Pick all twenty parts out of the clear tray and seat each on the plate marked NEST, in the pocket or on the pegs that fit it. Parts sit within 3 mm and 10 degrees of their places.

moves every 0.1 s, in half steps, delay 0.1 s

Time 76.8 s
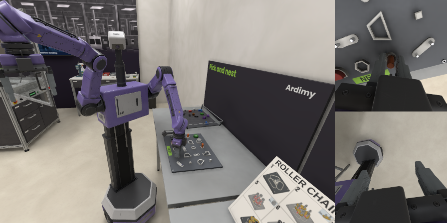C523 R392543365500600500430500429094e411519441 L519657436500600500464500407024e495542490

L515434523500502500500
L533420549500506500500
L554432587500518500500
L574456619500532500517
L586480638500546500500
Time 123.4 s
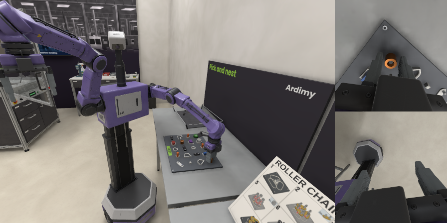C523 R392543365500600500430500429094e411519441 L567658426500600500422500437034e511576484

L500488500
L500468500
L501448520
L502434556
L502438601
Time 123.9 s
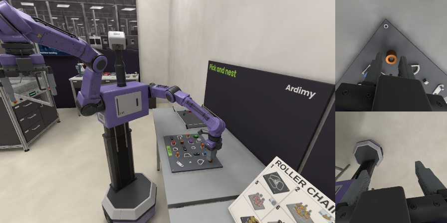C523 R393543365500600500430500429094e411519441 L567653427500600500422500437034e511573484

L501454642
L503476666e475384544
L502492679e485404550
L503498681e494420554
L503500681
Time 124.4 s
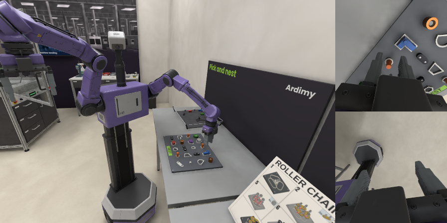C523 R392543366500600500430500429094e411519441 L568645456501600499422500437034e506548491

L504500679
L503500681
L503502681
L503502681
L504502679e523468580
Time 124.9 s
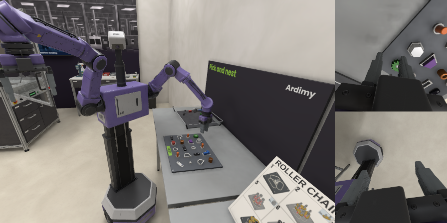C523 R392543366500600500430500429094e411519441 L569645493500600499422500437034e508535505

L504500679e522474581
L504500679e523480584
L504500679e526486589
L504500679e525490591
L506500680
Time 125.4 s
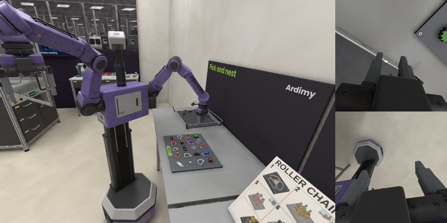C523 R392543365500600500430500429094e411519441 L570645529500600499422500437034e513530523

L506502680
L506502680
L506502680
L506500680
L505500682
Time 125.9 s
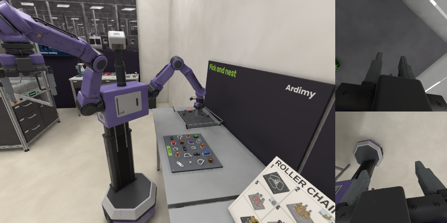C523 R392543366500600500430500429094e411519441 L572646565500600499422499437034e517530543

L505500682e519536578
L505500682e525544569
L505500682e530554561
L505502677e532562562
L506508669e530572567
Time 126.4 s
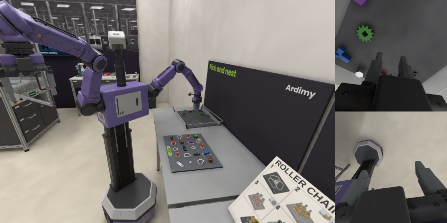C523 R392543366500600500430500429094e411519441 L573646601500600499422499437034e521537560

L506514646e522570566
L504518611e515562555
L504516572e512546535
L503510537
hold
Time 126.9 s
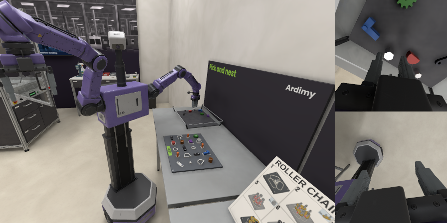C523 R393543366500600500430500429094e411519441 L574649626499600499422499437034e526550572

hold
L500498500
hold
L500500500
L500510500
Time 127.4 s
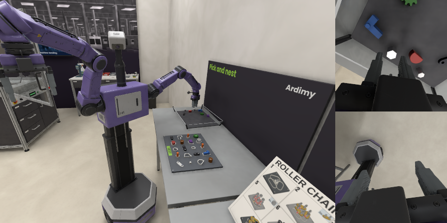C523 R392543366500600500430500429094e411519441 L574649627500600500423500437034e526551573

L499522497500502500500
L498536499
L498544499
L498540499
L500530500
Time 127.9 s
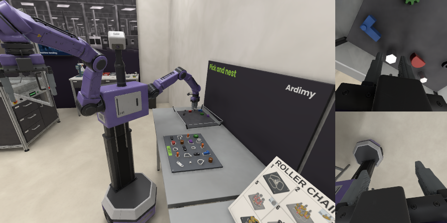C523 R392543366500600500430500429094e411519441 L573655627500600500422500438034e527553574

L500516500
hold
hold
L500500500500500500466
hold
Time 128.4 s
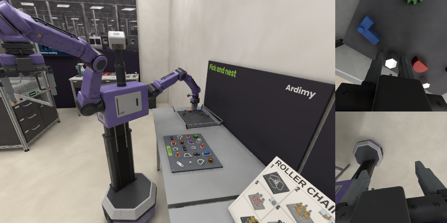C523 R392543366500600500430500429094e411519441 L573658627500600500422500437034e527556575

hold
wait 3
L500482500
L500460496
L497430480
L495412453
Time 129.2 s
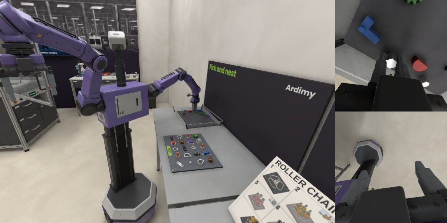C523 R393543366500600500430500429094e411519441 L574656627500600500422500437021e527554574

L489424410500502500500
L483448371500504500500
L479476344499508502500e479426398
L475492332499512502500e478436395
L471498330499516502500e473446397
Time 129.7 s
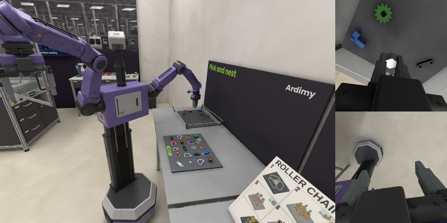C523 R392543366500600500430500429094e411519441 L571643609501600501421501439021e523539561

L468502331497516501500e466452404
L464500332497516501500
L461500333497516501500
L459500332499516502500
L457500333499516502500
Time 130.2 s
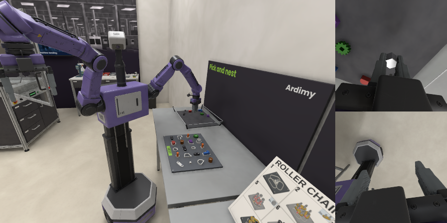C523 R392543366500600500430500429094e411519441 L565643575501600500415501448021e516529540

L454500335499516502500e446476411
L452500336497516501500e441482413
L447500336497518501500e438486416
L445502335497518501500
L443500337499518502500
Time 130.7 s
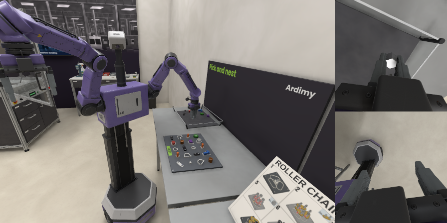C523 R392543366500600500430500429094e411519441 L556643542500600501410501457021e505524522

L442500338499516502500
L437500341499516502500
L435502340497516501500
L432502343497516501500e439500464
L430502342497516501500e457496484
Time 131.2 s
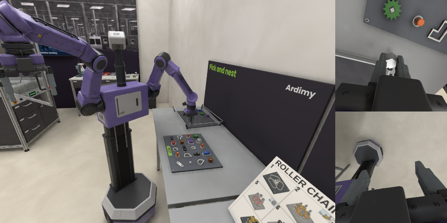C523 R392543365500600500430500429094e411519441 L545643510500600501405500468021e490523508

L427500344497516501500e475494499
L425500343497516501500e492496503
L422502346497516501500e504500500
L421506348497514501500e514510491
L424516357497512501500e523520479
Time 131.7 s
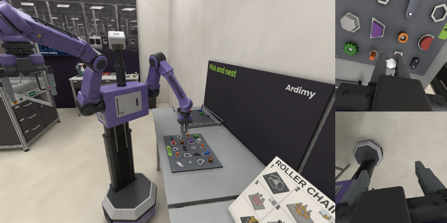C523 R392543366500600500430500429094e411519441 L530643479500600501402500479021e484523506

L430528370e527530468
L444534401e528532466
L461534429e520530469
L478524462e512520479
Le506510490
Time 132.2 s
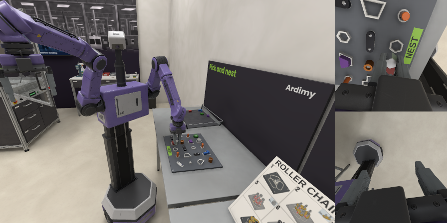C523 R392543365500600500430500429094e411519441 L517648455500600501401500484021e488528500

L496504494
L498500499500500500500
L498500499
hold
hold
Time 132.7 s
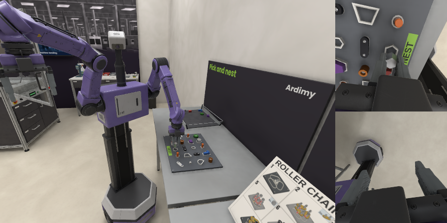C523 R392543366500600500430500429094e411519441 L516650453500600500401500484021e489530498

L500514500
L500526500
L500534500
L502532501
L502528501
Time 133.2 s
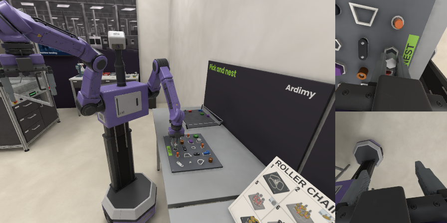C523 R392543366500600500430500429094e411519441 L516653453500600500401500484021e490531497

L500522500
L500514500
hold
hold
hold
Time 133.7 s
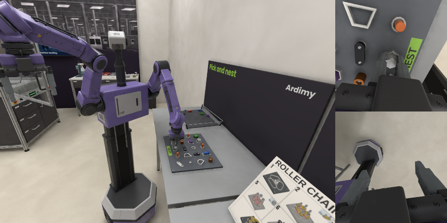C523 R392543366500600500430500429094e411519441 L516657453500600500401500484021e491534494

L500500500500500500511
hold
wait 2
L500490500
L500472500
L511452515
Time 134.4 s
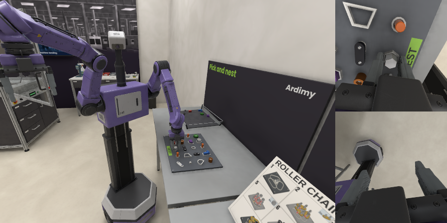C523 R392543365500600500430500429094e411519441 L516657453500600500401500484032e491534495

L528436543
L551438580500498500500
L570456613500494500500
L581478634500488500500
L583494646502484501500
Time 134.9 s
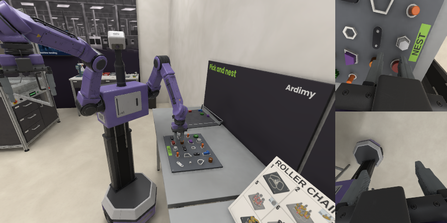C523 R392543365500600500430500429094e411519441 L522646462500600500401500483032e492526505

L581500651502480501500
L573500655502480501500
L570500658500478500500
L565500660501478498500
L559502664503478499500
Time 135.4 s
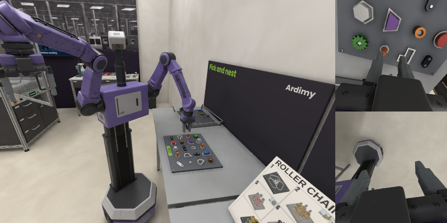C523 R392543365500600500430500429094e411519441 L539645492499600499404499471032e501522523

L555502665503478499500
L548502666503478499500
L542500668503476499500
L535500670503476499500
L530500672502476501500e505506560
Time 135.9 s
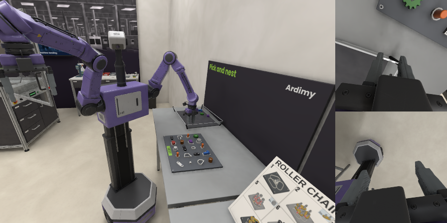C523 R392543365500600500430500429094e411519441 L550646525500600499410499457032e505521541

L524500672502478501500e505508536
L519500672503478499500e511510515
L512500674503478499500e518512509
L508500674503478499500e527518508
L501498676503478499500e535524509
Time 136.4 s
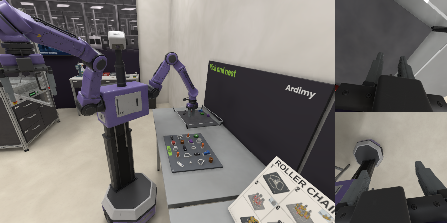C523 R392543366500600500430500429094e411519441 L554646559499600499418499443032e507523550

L496498676503478499500e541530511
L490498676503478499500e548538514
L485500674503480499500e552546522
L479504667503482499500e552552533
L475510660503488499500e543554549
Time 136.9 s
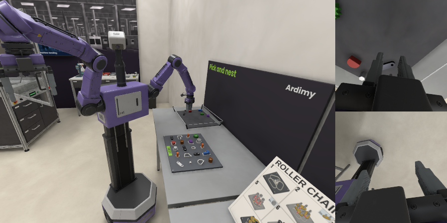C523 R392543366500600500430500429094e411519441 L553646594499600499428499431032e515529554

L475516636503492499500e533550553
L479518604e527544542
L486514565e520532525
L493508534
hold
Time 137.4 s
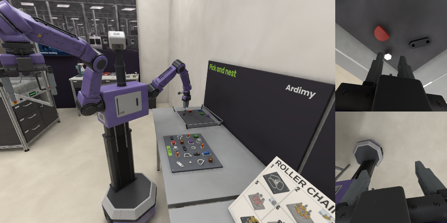C523 R392543366500600500430500429094e411519441 L549649620500600499432499427032e522539563

hold
hold
hold
L500510500
L501522498500502500500
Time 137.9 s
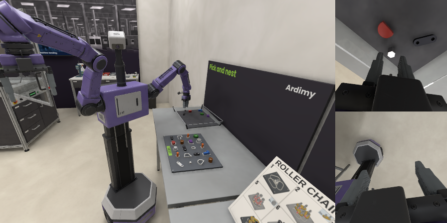C523 R392543366500600500430500429094e411519441 L549649622500600500432500427032e523540563

L499538497
L501544498
L500540500
L500530500
hold
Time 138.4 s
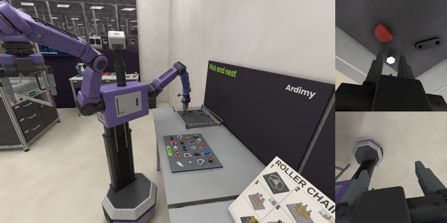C523 R392543366500600500430500429094e411519441 L549656622500600500431500427032e524543566

hold
hold
L500500500500500500468
hold
hold
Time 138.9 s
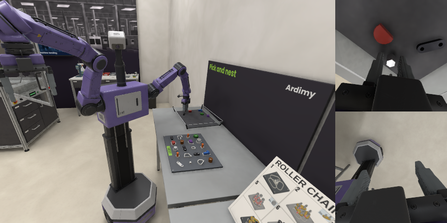C523 R392543365500600500430500429094e411519441 L549658622500600500431500427019e525544567

hold
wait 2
L500480500
L500458496
L503428475
L503414448
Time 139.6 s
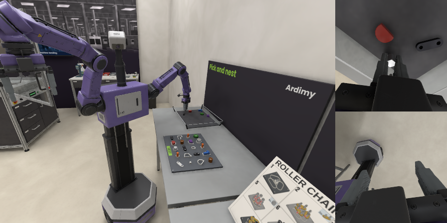C523 R393543366500600500430500429094e411519441 L549654621500600500431500427016e524543566

L508426402500502500500e477442403
L510450362
L510478335499504502500
L510494324499504502500
L508500323499504502500
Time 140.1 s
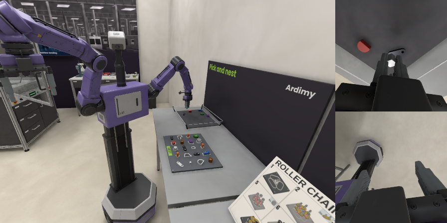C523 R392543365500600500430500429094e411519441 L551642599500600501430501428016e519532548

L506502322497504501500e461478389
L504500324497504501500e457484389
L502500323497506501500e451490393
L502500323e443494397
L501502320498506499500
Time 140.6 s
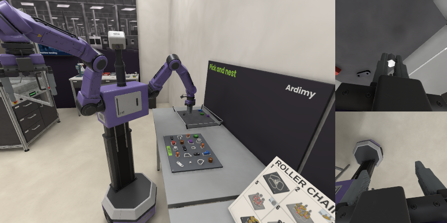C523 R392543366500600500430500429094e411519441 L552642563500600501428501430016e511527525

L500502322
L498502321497506501500
L495500323
L493500322497506501500e443508442
L492502321e456500470
